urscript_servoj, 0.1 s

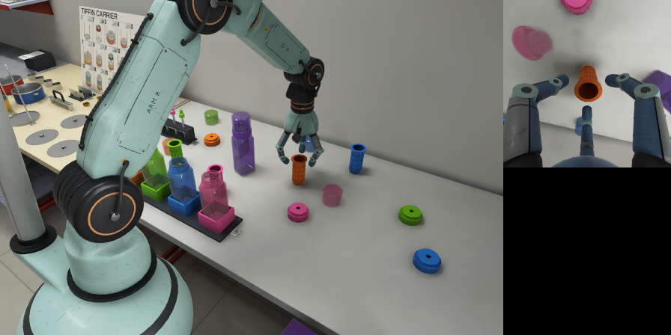R joints 13 29 96 3 48 -96, 497 -112 94, 0 0 -100, 15 99 0, 63, tips 0 -39 146, 35 19 146, -35 20 146. Torso joints 276. Base. Camera -244 -507 671, 64 49 -59, 58 -81 -5
servoj([0.2195, 0.5019, 1.6723, 0.0448, 0.8344, -1.6706])
rq_move(141)
set_thumb([0.000, -0.039, 0.146])
set_index([0.035, 0.019, 0.146])
set_middle([-0.035, 0.020, 0.146])
set_torso([0.276])
set_base([0.000, 0.000, 0.0000])

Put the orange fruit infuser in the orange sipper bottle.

servoj([0.2186, 0.5188, 1.6869, 0.0460, 0.8008, -1.6715])
set_thumb([0.000, -0.040, 0.147])
set_index([0.034, 0.019, 0.146])
set_middle([-0.034, 0.020, 0.147])
set_base([0.000, 0.000, -0.0001])
